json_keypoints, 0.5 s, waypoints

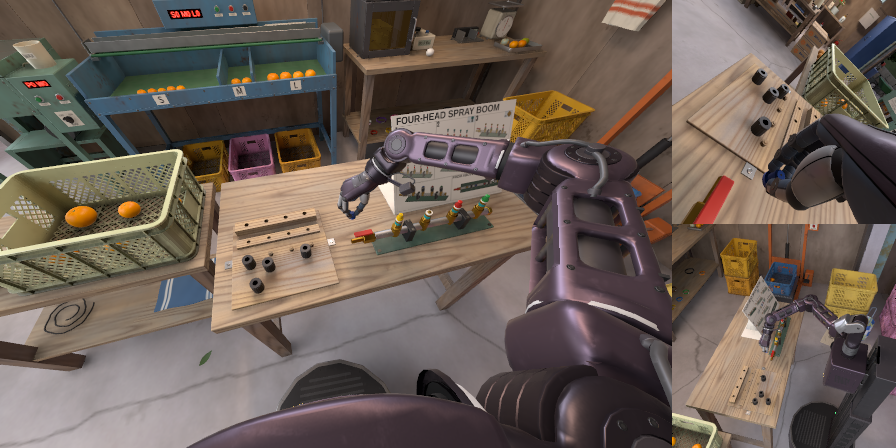R 495 -119 129, 0 0 -100, 0 100 0, 4, tips 13 31 104, 20 48 105, 5 48 105, -8 35 48, -18 35 43. Base. Head -9 52. Camera 125 -14 571, 61 -10 -79, -16 -99 0
{"arm": {"points": [494.7, -118.8, 248.7, 494.9, -130.9, 128.6, 495.0, -106.4, 128.7], "thumb": [12.9, 31.1, 104.3], "index": [20.1, 48.0, 105.5], "middle": [4.6, 48.3, 105.1], "ring": [-8.5, 35.2, 47.7], "little": [-18.2, 34.9, 43.3]}, "base": [0.0, 0.0, 0.000], "head": [-0.160, 0.909]}

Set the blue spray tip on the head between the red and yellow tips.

{"arm": {"points": [494.7, -250.0, 268.6, 491.4, -259.8, 148.7, 496.6, -240.5, 148.6], "thumb": [13.7, 41.3, 100.7], "index": [18.9, 42.1, 103.5], "middle": [4.5, 43.4, 103.1], "ring": [-7.9, 34.5, 49.0], "little": [-17.9, 35.1, 43.1]}, "base": [-0.2, 0.1, 0.000]}
